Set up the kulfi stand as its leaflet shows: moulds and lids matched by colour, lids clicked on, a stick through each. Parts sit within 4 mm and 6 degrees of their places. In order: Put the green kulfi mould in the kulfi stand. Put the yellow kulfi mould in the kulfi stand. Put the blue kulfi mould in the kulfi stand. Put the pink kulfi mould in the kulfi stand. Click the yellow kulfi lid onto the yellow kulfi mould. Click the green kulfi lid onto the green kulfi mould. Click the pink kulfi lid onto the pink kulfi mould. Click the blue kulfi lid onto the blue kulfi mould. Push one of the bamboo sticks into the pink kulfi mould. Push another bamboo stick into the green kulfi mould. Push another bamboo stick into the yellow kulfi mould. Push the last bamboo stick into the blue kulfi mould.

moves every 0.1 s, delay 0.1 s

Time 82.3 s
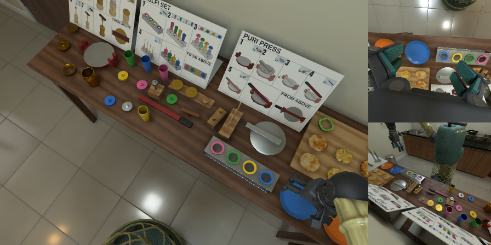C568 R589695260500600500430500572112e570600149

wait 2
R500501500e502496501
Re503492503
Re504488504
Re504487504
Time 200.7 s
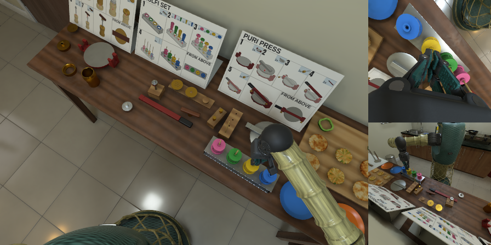C568 R565724301500600500401500511004e622699200

hold
hold
hold
R500499499500500500512
hold
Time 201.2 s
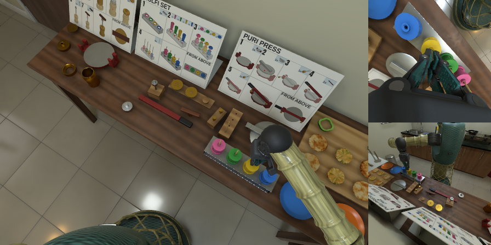C568 R565726301500600500401500511004e622699200

R499500500
hold
R499495500500500499506
R500487500
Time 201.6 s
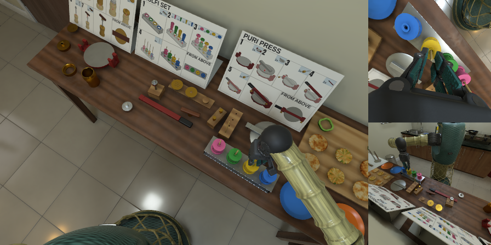C568 R565726301500600500401500511018e621699200

R499476502
R497464504
R491463514
R482472532
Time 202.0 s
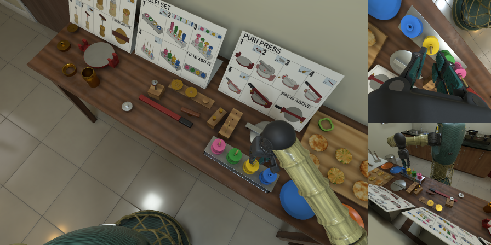C568 R565718301501600500401500511024e622696203

R474487545499500500500
R471500550
R472506549
R474508546
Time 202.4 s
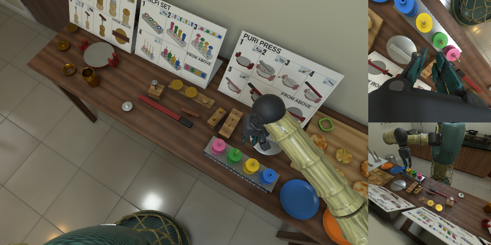C568 R555709319501600499401501511024e622681224

R478507540
R482506532
R487504522e494493522
R491503514
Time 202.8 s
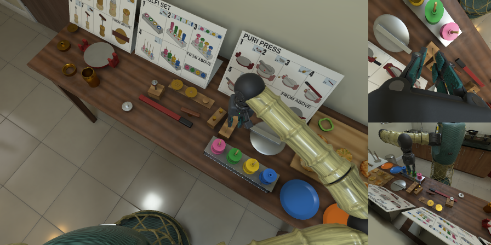C568 R546712336501600499401501511024e618669242

R495502508
R498500503
hold
hold
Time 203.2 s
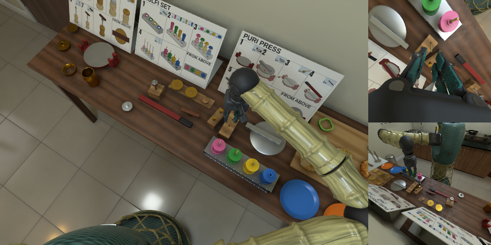C568 R544713340501600500401501511024e617668247

hold
hold
R499508500
R499517499
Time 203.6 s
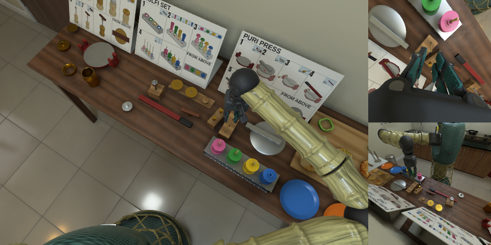C568 R544713340501600500401501511024e617668247

R500524499
R500526499
R499521499500500501500
R499513500
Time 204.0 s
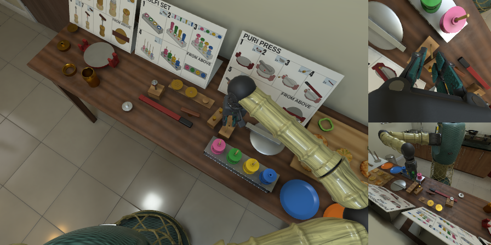C568 R544724340501600500401501511024e617670246

hold
hold
R499500500500500500476
hold
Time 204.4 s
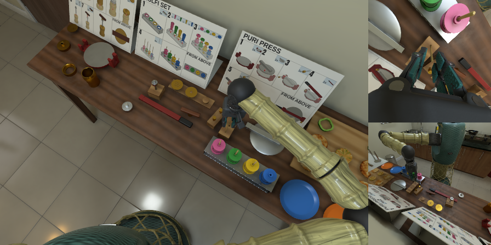C568 R544726340500600500401500511024e617671246

hold
hold
hold
hold
R500491499
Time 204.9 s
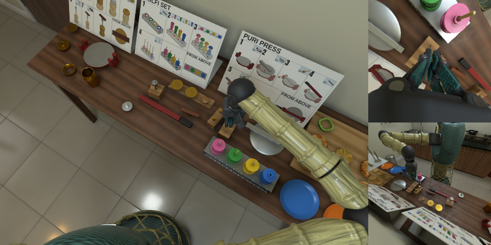C568 R544726340500600500401500511003e617671246

R500481500
R499467500
R499455500500500499500
R500446498
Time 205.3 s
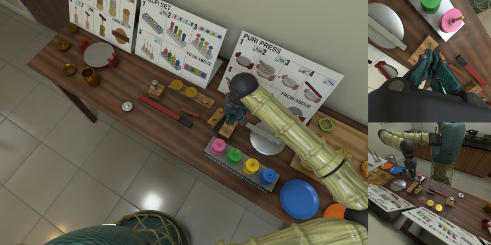C568 R544718340500600500401500511003e617669246

R504442494e498488500
R514449481e504500486
R525462468
R533482457
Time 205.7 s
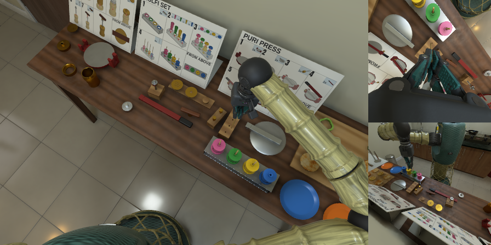C568 R548693334500600501401500511004e617666243

R537498452
R538506451
R536507453
R526506465
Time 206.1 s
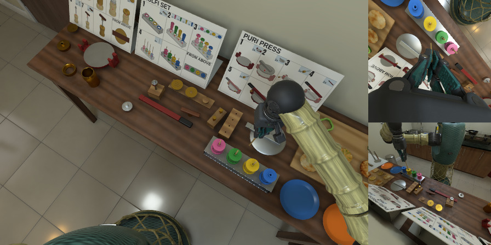C568 R563692314500600501401500511004e622679223

R515504480
R509503488e501507486
R507502488e501503484
R508501487
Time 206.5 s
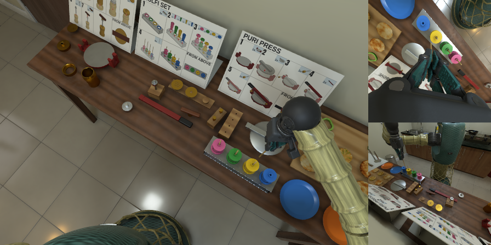C568 R570694305500600500401500511004e623688212

R509501487e500502482
R510502488e500501481
R512503483e499502476
R516503477e498504467
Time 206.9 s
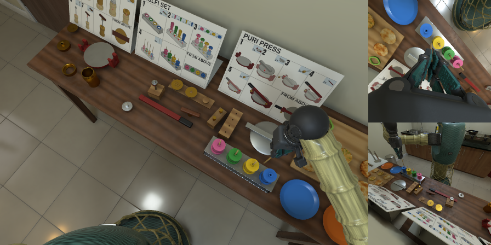C568 R575695300500600500401500511004e622689204

R514501479e497503472
R509501486e498501481
R505501495
hold
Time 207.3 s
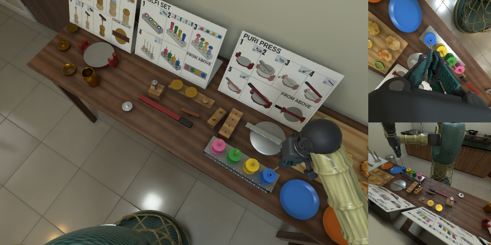C568 R580696292500600500401500511004e621691193

hold
hold
hold
R500502497
R501505495
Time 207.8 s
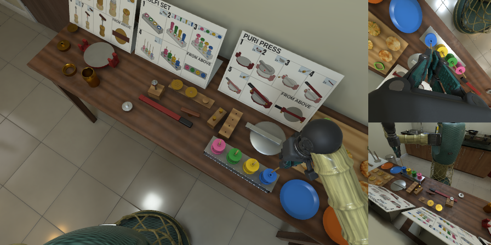C568 R580696292500600500401500511004e621690192

R501507495
R500508497
R499508499
R499510500
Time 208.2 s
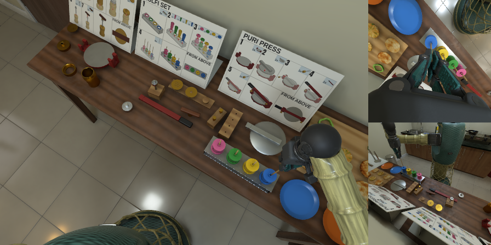C568 R581699290500600500401500511004e621692189

R499517500
R499525500
R500533500
R500539500
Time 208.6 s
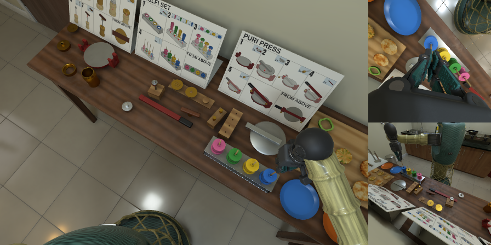C568 R581708290500600499401500511004e620692186

R499538499501500500500
R499532499
R499522499
R499513500
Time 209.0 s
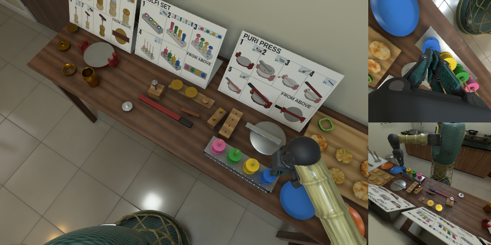C568 R581724290500600500401500511004e619694181

R499505500
hold
hold
R500500500500500500512
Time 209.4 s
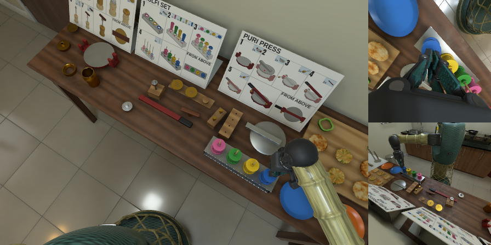C568 R581726290500600500401500511004e618694179

hold
R499500500
hold
R499495500500500500506
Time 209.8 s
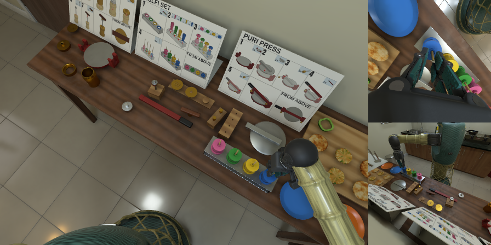C568 R581726290500600500401500511018e618694179

R500488500
R500478500500500500540
R499468500500500500540
R497461498500500500540
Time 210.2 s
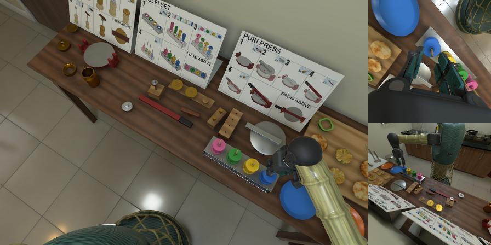C568 R581719290500600500401500511048e619694180

R495459495499500500520
R493464491
R491473488e501495503
R491483488e500493497
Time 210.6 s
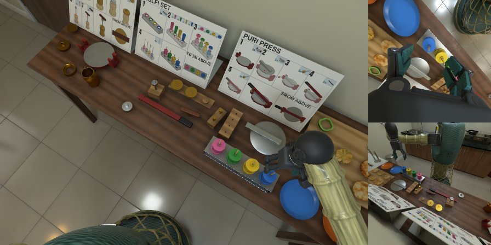C568 R579703287500600500401500511080e620693185

R493490491e500493495
R496495495
hold
R499499500500500500500
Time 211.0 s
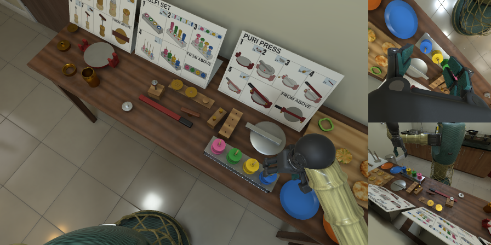C568 R576699284500600500401500511080e620691184

R499500500
hold
hold
hold
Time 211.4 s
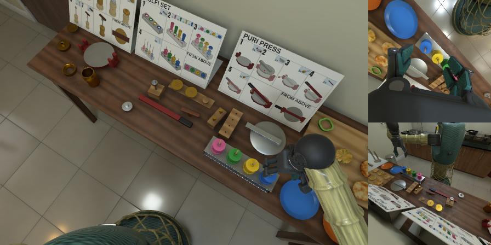C568 R576699284500600500401500511080e620691184

hold
hold
hold
hold
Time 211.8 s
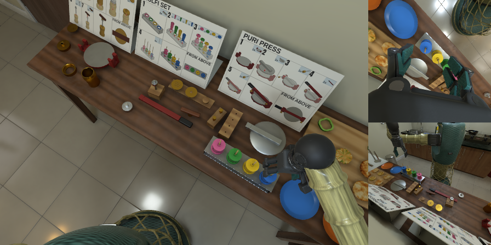C568 R576700284500600500401500511080e620691184

done
